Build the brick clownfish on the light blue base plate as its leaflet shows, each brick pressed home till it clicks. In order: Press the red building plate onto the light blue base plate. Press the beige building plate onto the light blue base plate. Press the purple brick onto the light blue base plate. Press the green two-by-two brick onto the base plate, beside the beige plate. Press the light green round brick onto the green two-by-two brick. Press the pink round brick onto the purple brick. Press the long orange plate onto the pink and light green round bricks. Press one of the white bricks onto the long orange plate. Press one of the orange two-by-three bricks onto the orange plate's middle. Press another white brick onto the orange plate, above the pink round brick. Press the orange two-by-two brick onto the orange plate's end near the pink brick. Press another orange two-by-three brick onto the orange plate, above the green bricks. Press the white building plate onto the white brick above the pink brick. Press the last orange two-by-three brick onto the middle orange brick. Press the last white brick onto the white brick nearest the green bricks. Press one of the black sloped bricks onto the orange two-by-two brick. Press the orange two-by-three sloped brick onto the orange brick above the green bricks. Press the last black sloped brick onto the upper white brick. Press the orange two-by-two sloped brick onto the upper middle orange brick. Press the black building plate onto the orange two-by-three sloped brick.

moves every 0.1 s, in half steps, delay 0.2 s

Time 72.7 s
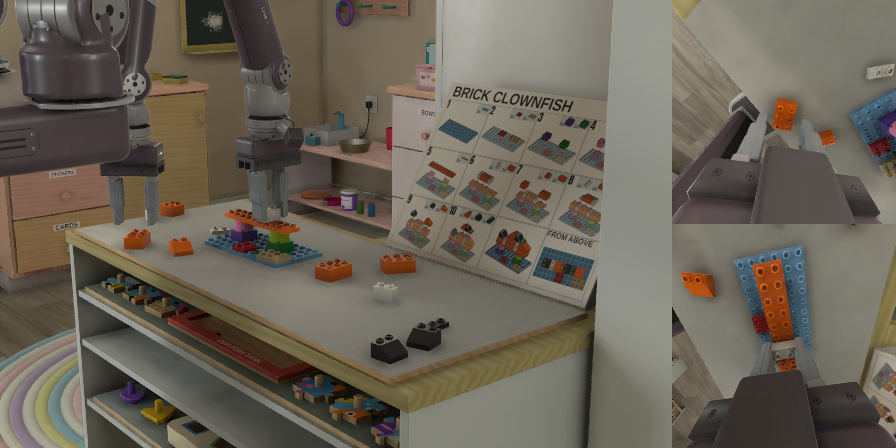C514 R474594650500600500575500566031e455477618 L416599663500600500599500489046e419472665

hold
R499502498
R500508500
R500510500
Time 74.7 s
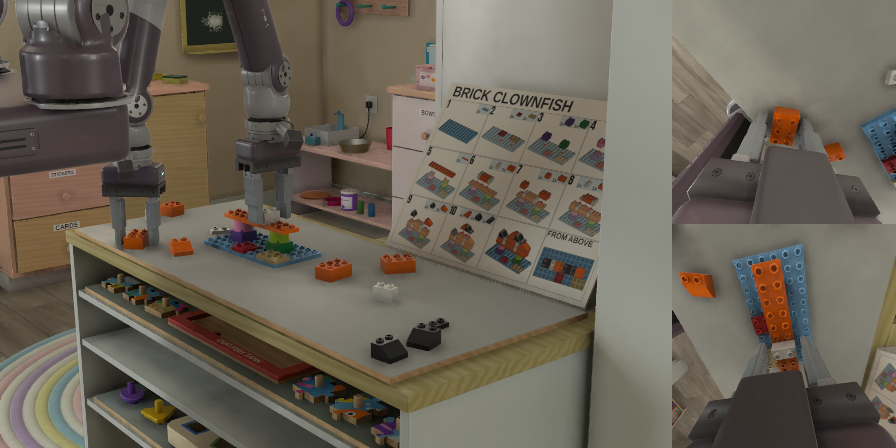C514 R474594650500600500575500566046e456478618 L416608663500600500599500489038e422481667

hold
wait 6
R507486488502506499500 L511488495500494500500
R518472473502516499500 L528474493500488500500
R536458451500532500500 L551452491500476500500
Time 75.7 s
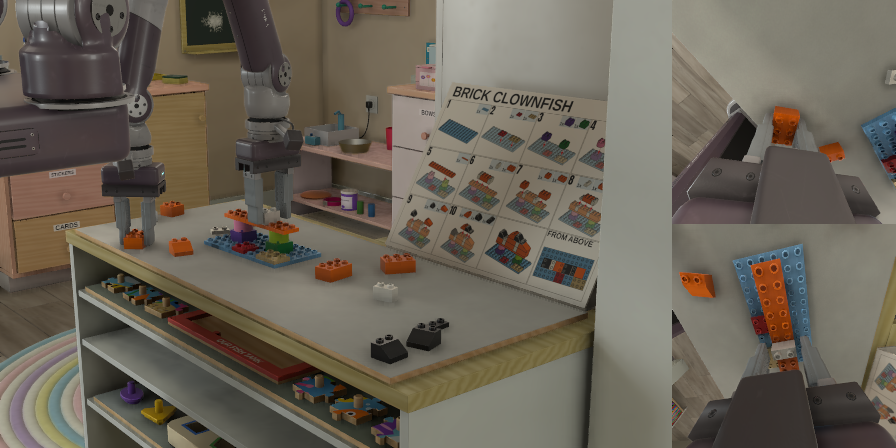C514 R474593649500600500576500565046e456477617 L417607663500600500600500491031e422480666

R554456427500546500500 L574436487500464500500
R571470408500558500500 L599430483500454500500
R580488395498566501500 L614436483500446500500
R583496391497570499500 L623456483500444500500
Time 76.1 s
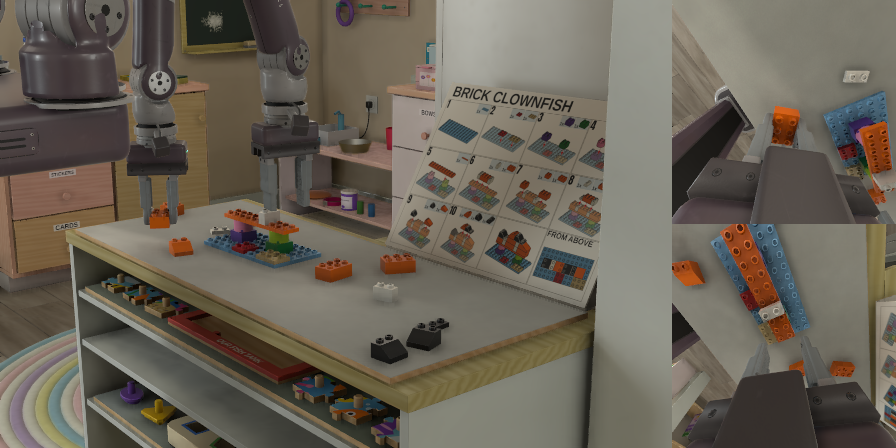C514 R485586635500600501593500537046e462469607 L432595660500600500599500516031e423468657

R585498390497572499500 L620476482499444498500
R584500388497572499500 L605490482499450498500
R580502390497570499500 L587498487499458498500
R572512401499564498500 L558500492501470497500
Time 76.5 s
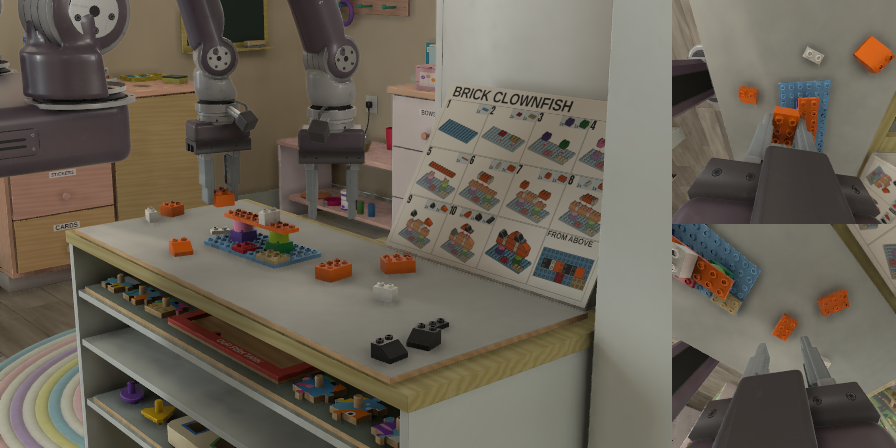C514 R504585612499600501599501485046e474468593 L457588657499600500584501554031e429468650

R562526417499556498500 L533500495501482497500
R543542441497540499500 L514500497
R526554463497524499500
R512546483
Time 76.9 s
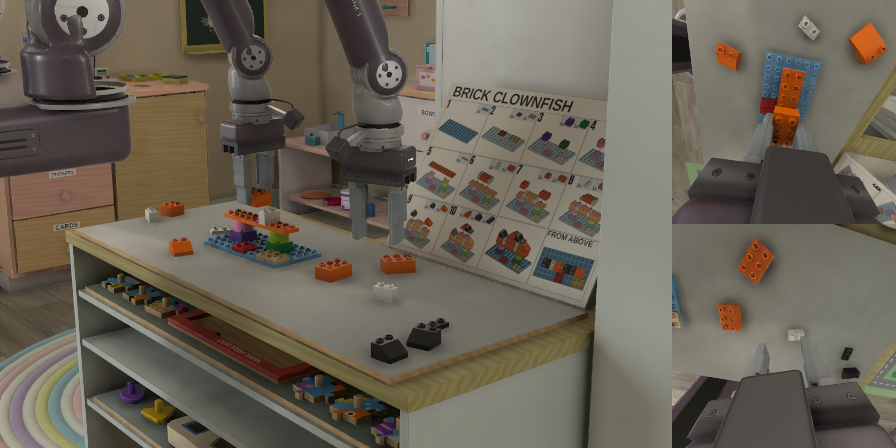C514 R517591594499600501585501448046e484473582 L467589655500600500575500566031e432472648

R502530495
R497514499
hold
hold
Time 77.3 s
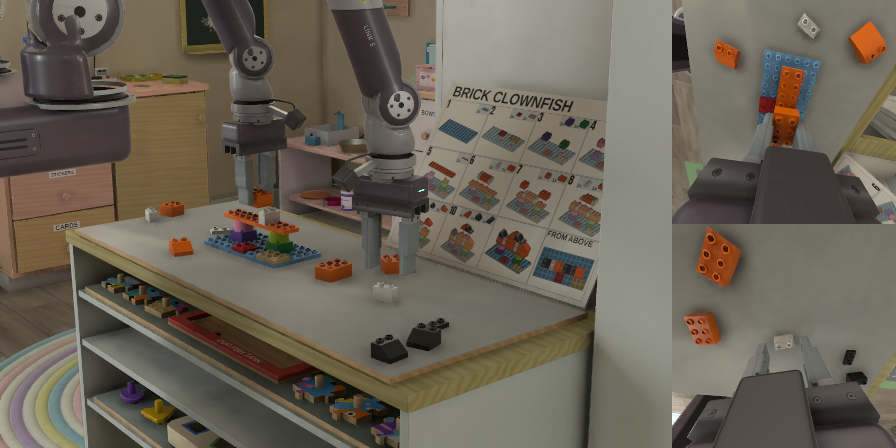C514 R519599591500600500583500444046e487480581 L467589655500600500575500566031e432472648

hold
R498498501500502500500
hold
L496498502
hold
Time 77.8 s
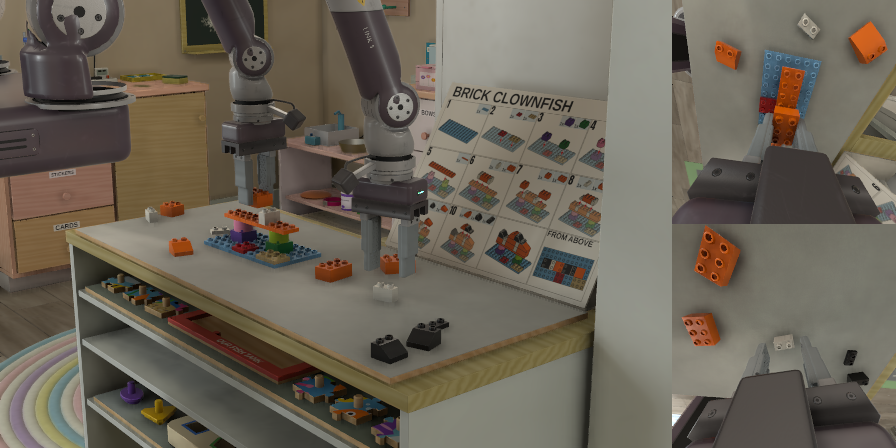C514 R519599591500600500582500443046e487480581 L467589655500600500575500566031e432472648

L496498502
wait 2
L498504501
L498510501
L498516501
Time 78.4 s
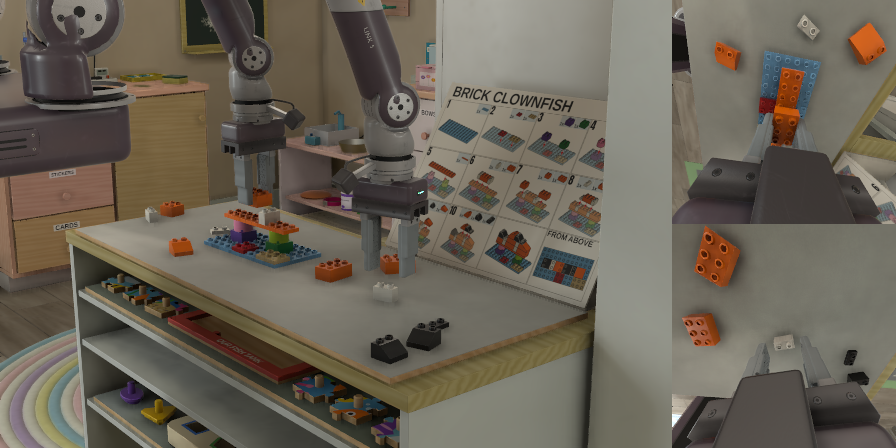C514 R519599591500600500582500443046e487480581 L467589656500600500575500566031e432472648

L498520501
L497516499
L499508498
L498504496
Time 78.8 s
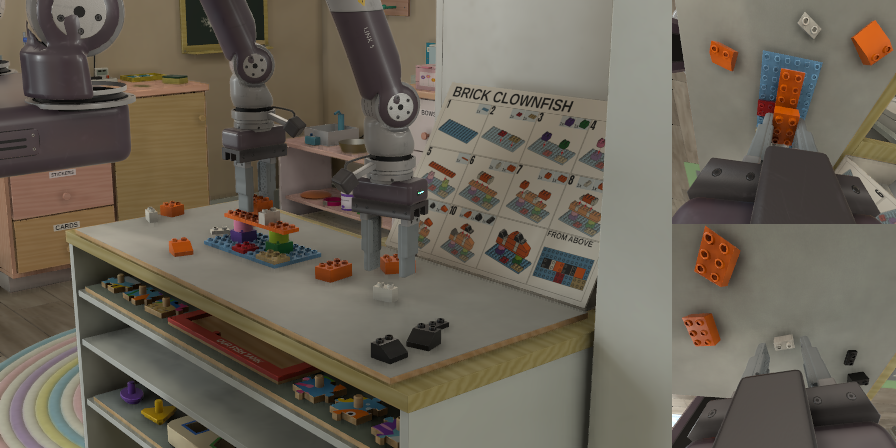C514 R519599591500600500582500443046e487480581 L467593656500600500575500566031e433475648

L499504498
hold
L499502503
L499502503
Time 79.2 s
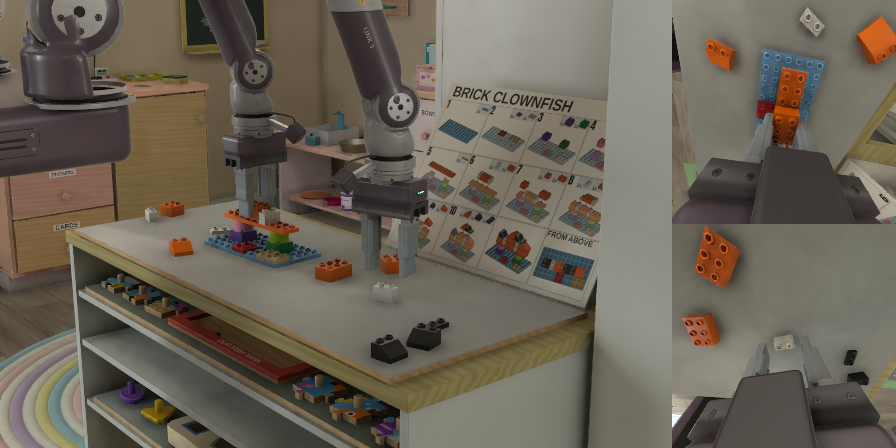C514 R519599591500600500582500443046e487480581 L467594655500600500575500566031e434476648

L498504501
L498508501
L498512501
L496516502
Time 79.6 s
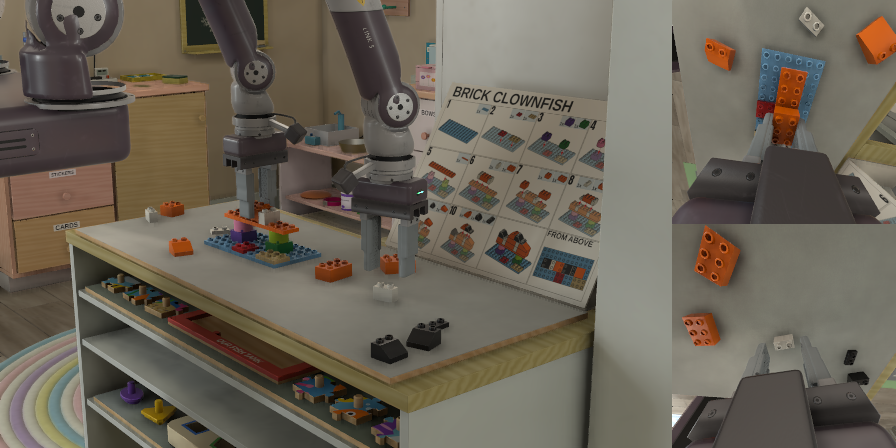C514 R519599591500600500582500443046e487480581 L467594655500600500575500566031e434476648

L496518502
L496516502
L496518502
L496518502500500500500
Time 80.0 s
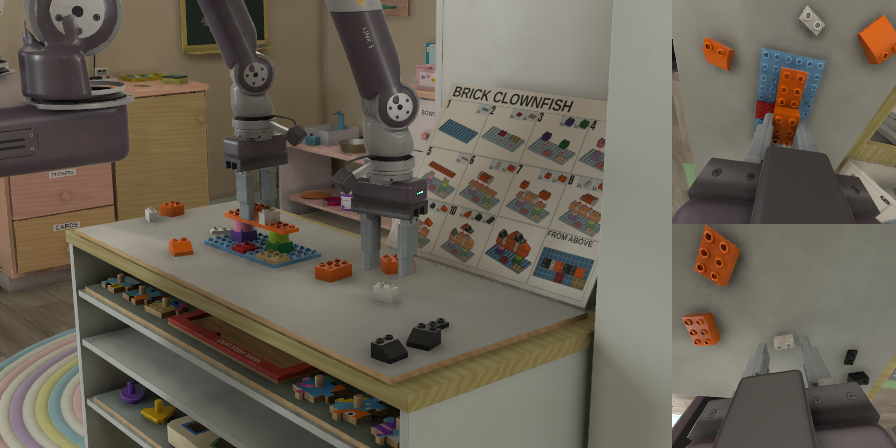C514 R519599591500600500582500443046e487480581 L467595655500600500575500566031e434477649

hold
hold
R499506503 L496508502
R498514501 L496500502
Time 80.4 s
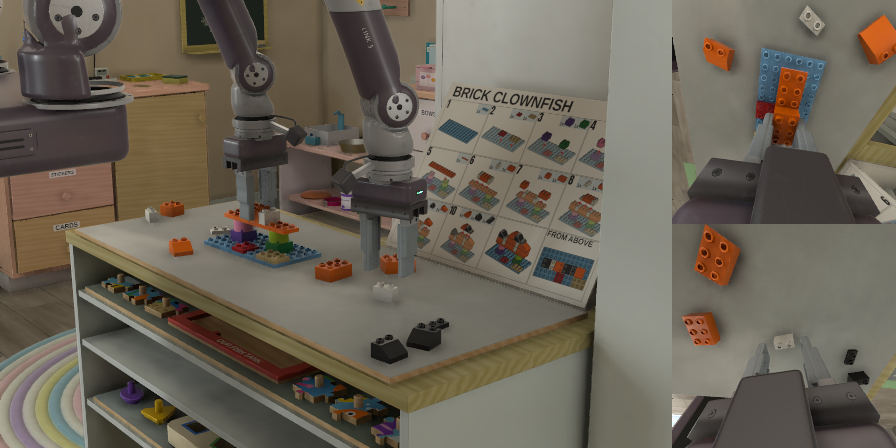C514 R519599591500600500582500443046e487480581 L467595655500600500575500566031e434477649

R498522501 L496498502
R497526499 L497498499500500500515
R496526500
R496520500
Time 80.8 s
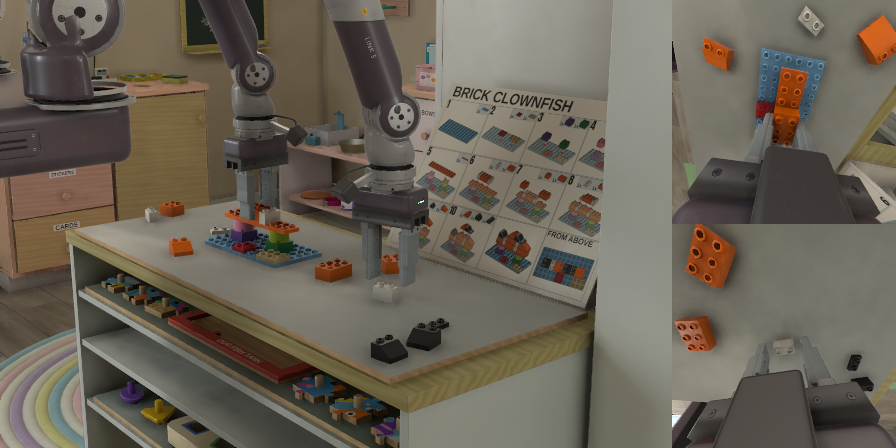C514 R519604591499600500582500443046e489484582 L467595656500600500575500566044e434477649

R497514499
R497506499
R498502501
hold
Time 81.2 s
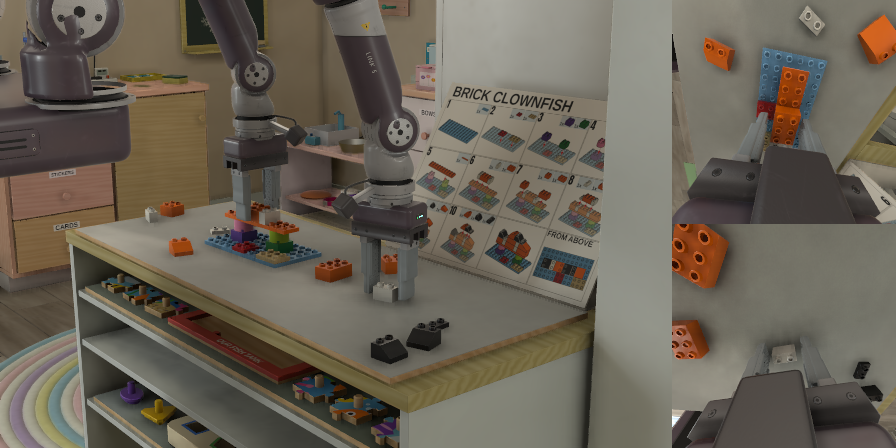C514 R519607591500600500582500443046e489487582 L467595655500600500575500566046e434477648

hold
R498496501500500500460
R498498501500500500460
R497498499499500498469
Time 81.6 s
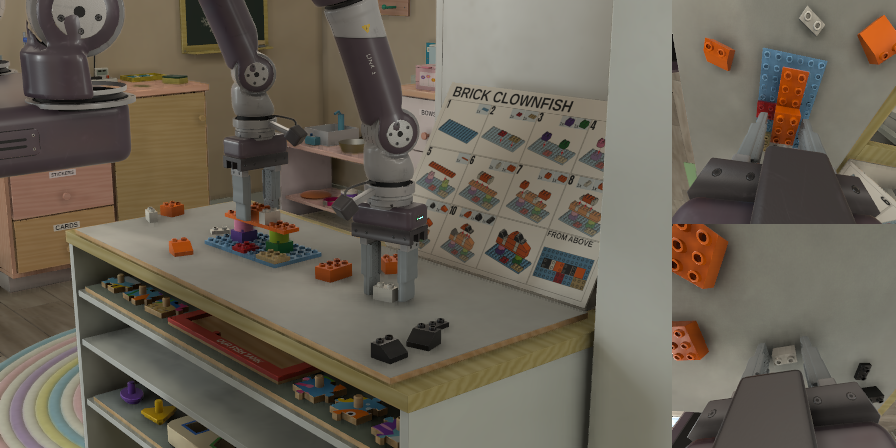C514 R519607591499600500582500443031e489487582 L467595655500600500575500566046e434477648

hold
hold
hold
R498498501
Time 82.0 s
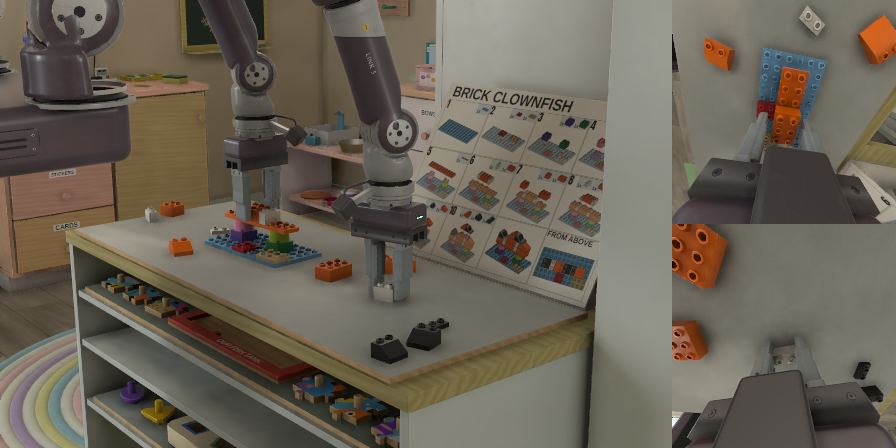C514 R519607591500600500582500443031e489487582 L467595655500600500575500566046e434477648

hold
R497498504
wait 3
R489486510502494499500 L488486512500498500500
R479472521502488499500 L477470527
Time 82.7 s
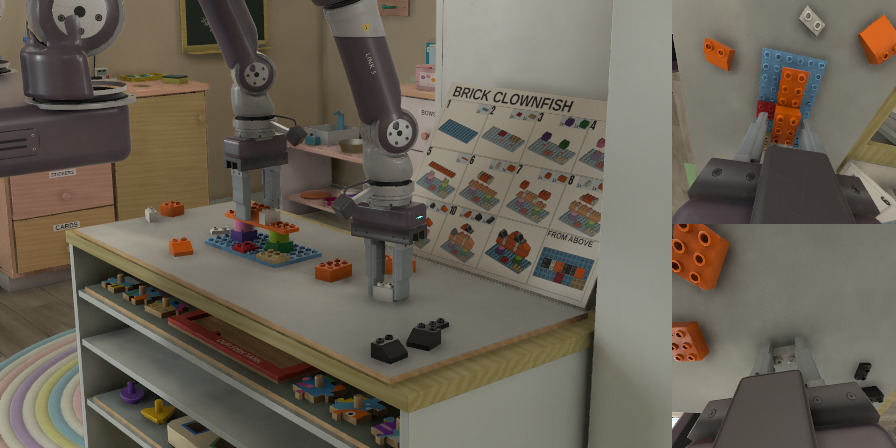C514 R519607592500600499582500443031e489487582 L467595655500600500575500566046e434477648

R462452541500478500500 L460452551500496500500
R449434560498468501500 L443442574500494500500
R435424581499458503500 L426454596500492500500
R423428593501452502500 L418476606500490500500
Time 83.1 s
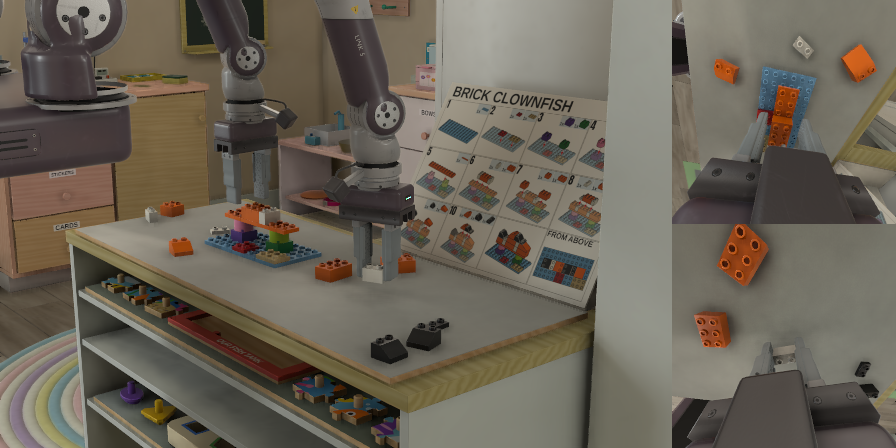C514 R512598600501600500590499457031e483478588 L460586666500600500573500568046e427468655

R419448599501450502500 L416490612501490502500
R419468599501448502500 L415496613501490502500
R419484599501446502500 L415502613501490502500
R419496599501446502500 L415506610503492501500
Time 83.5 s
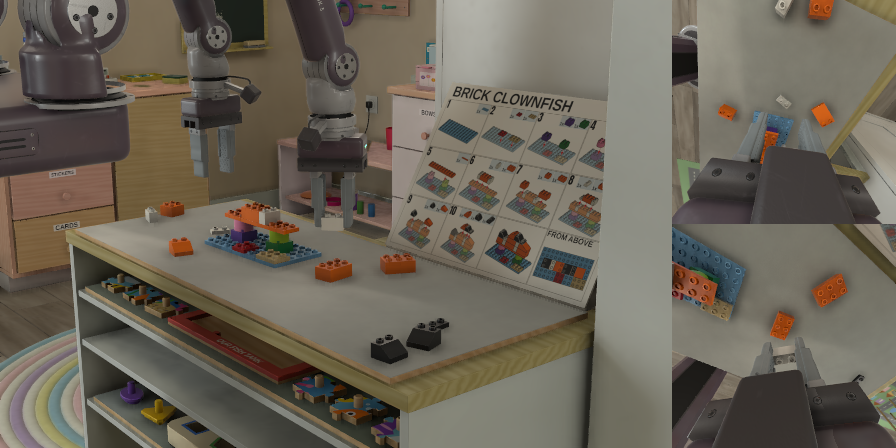C514 R496587621501600500600499493031e469468599 L443583689501600499568500573046e416464671

R419500599501448502500 L422522600503492501500
R419500599501448502500 L433538586501492502500
R419498599501448502500 L451556559
R421500594501450502500 L469564537503498501500
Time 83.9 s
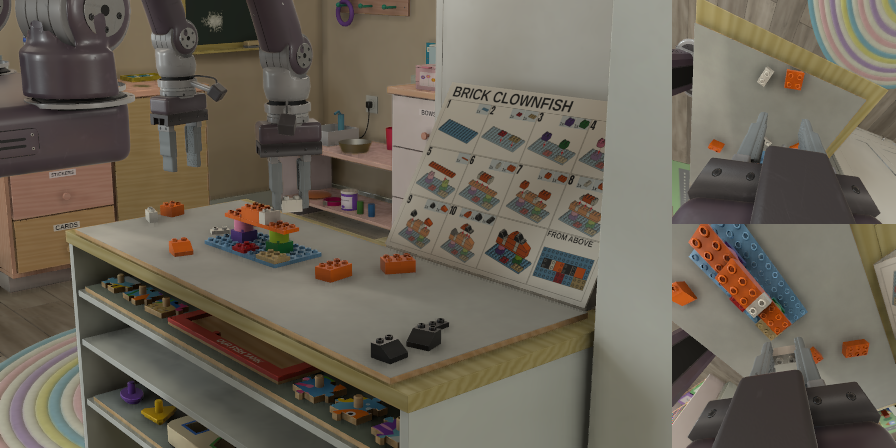C514 R479586643501600499595499531031e457470612 L427587711501600499563501578046e406469685

R431500582503456501500 L485552516
R444500567504462503500 L496534502
R462498545504474503500
R478500524501486502500 L501502497
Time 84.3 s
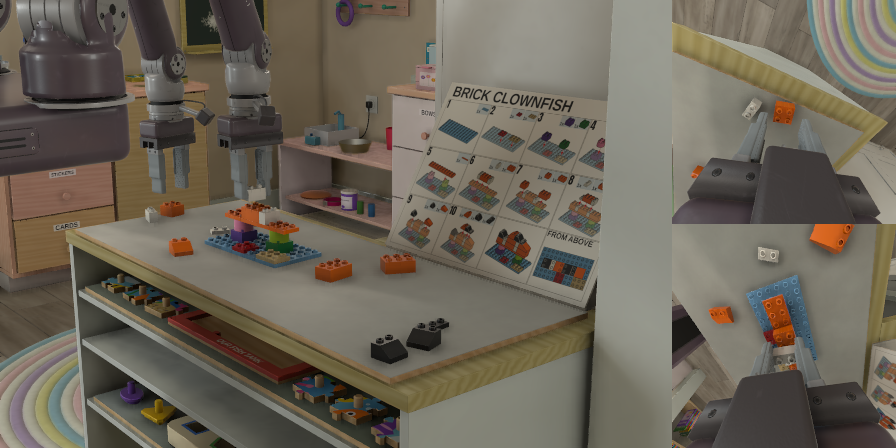C514 R464586661501600499580500561031e447474621 L423599716500600499562500578046e405478691

R492506511500494500500
R496512502
R499510498
L499498498
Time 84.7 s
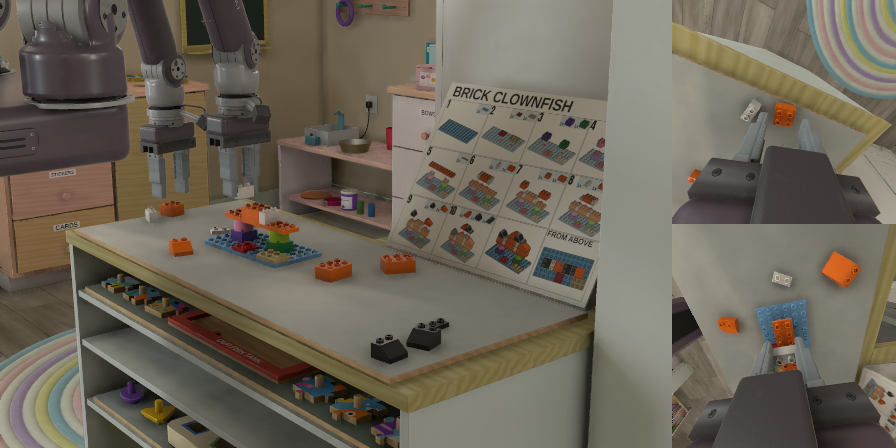C514 R461588665500600499575500566031e446477623 L423599716500600500562500578046e405479691

hold
hold
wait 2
R500498496 L502498495
hold
